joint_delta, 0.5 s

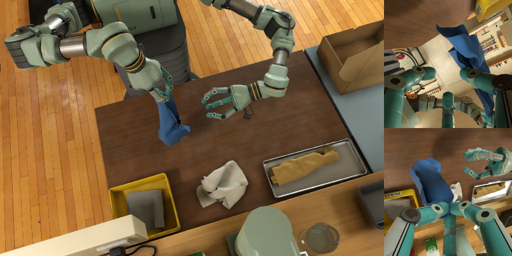R joints 122 19 -91 84 149 -99 42, 504 10 1150, 15 31 -94, 52 78 34, 2, tips 0 -7 145, 7 7 146, -6 7 146. L joints 59 53 -56 92 163 -79 -141, 489 146 965, -8 -96 -27, 100 -8 -1, 41, tips 0 28 147, 25 -14 147, -25 -14 147. Torso joints 287. Base. Camera 1003 17 1953, -42 5 -91, 27 96 -7

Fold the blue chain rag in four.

R472500548503484458357498t500511493i495494497m504494497 L448407603421513384535499t500501500i500500500m500500500 B500500500
